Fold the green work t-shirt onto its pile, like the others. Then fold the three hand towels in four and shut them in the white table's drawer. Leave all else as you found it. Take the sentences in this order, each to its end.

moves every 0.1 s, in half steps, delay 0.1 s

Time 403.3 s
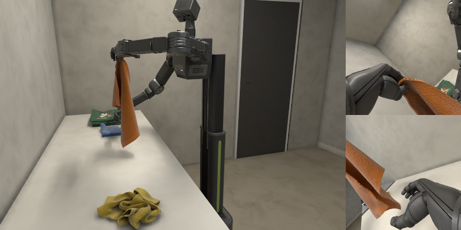C514 R417598632562517423422500437054t513506604i518572605m503572605r489573602l477575592e468557706 L424506591464570562521571432000t515460602i518448607m505453605r490458602l477456592e507489511

hold
hold
hold
hold
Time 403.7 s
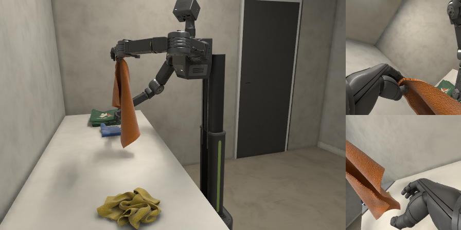C514 R417598632562517423422500437054t513506604i518572605m503572605r489573602l477575592e468557706 L424506591464570562521571432000t515460602i518448607m505453605r490458602l477456592e507489511

hold
R504500497t500499500i500501500m500501500r501501500l500501500
R504502491500498500500t500498500i500502500m500502500r501502500l500502499
R505504483
R506504477498496498500t500498500i500502500m500502500r500502500l500502499
R508506468498494498500t500498500i500502500m500502500r500502500l500503499
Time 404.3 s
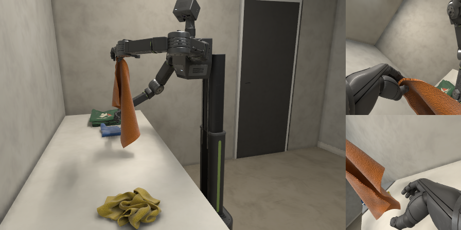C514 R417598631562517424422500437057t512505604i518574605m503574605r490574602l477574592e468558705 L424506591464570562521571432000t515460602i518448607m505453605r490458602l477456592e507489511

R509508464498492498500t500498500i500502500m500502500r500502500l500504499
R509508460498492498500t500497500i500502500m500503500r500502500l500505498
R509506460498492498500i500502500r500502500
R509504460498492498500t500497500i500503500m500503500r500503500l500503499
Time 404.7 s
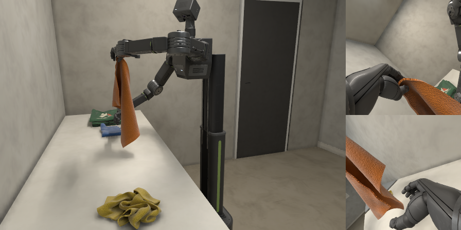C514 R418599625565515426425500434061t512503604i518576605m503576605r490577602l477577591e466558699 L424506590463570562521571432000t515460602i518448607m505453605r490458602l477456592e507489511

R510504459498492498500
R511502461
R515500462500496500500e491496475
R518498466
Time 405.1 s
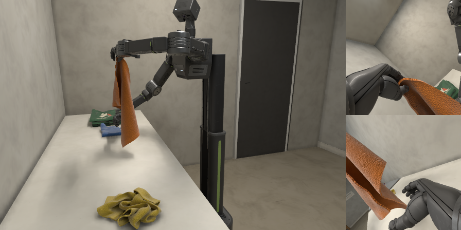C514 R419600618569513429428500431067t512500604i518579605m503579605r490579602l477580590e464558692 L424506590464570562521571432000t515460602i518448607m505453605r490458602l477456592e507489511

R522498467
R529498470
R533498469 L502498502
R535498473
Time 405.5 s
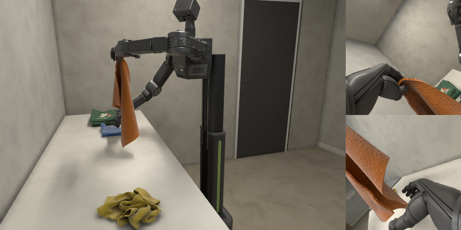C514 R422600612569514429429500430067t512500604i518579605m503579605r490579602l477580590e464559690 L424506590463570562521571432000t515460602i518448607m505453605r490458602l477456592e507489511

R538498474t500501500i500499500m500499500r500499500
R537498479
R533498481
R526498487
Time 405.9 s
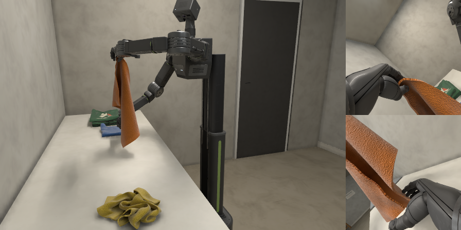C514 R428600608569514429429500430066t512500604i518578605m503578605r490579602l477580590e468561692 L424506590464570562521571432000t515460602i518448607m505453605r490458602l477456592e507489511

R520500490
hold
hold
hold
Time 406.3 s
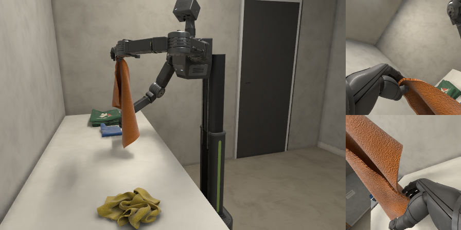C514 R431600605569514429429500430065t512500604i518578605m503578605r490579602l477580590e470562692 L424506590464570562521571432000t515460602i518448607m505453605r490458602l477456592e507489511

R502498502
hold
hold
hold
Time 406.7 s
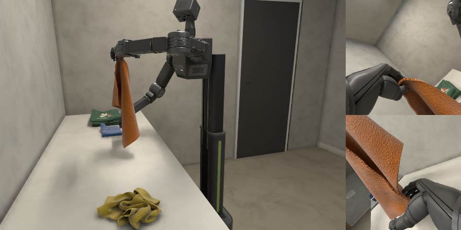C514 R432600605569514429429500430065t512500604i518578605m503578605r490579602l477580590e470562692 L424506590464570562521571432000t515460602i518448607m505453605r490458602l477456592e507489511

hold
hold
hold
hold
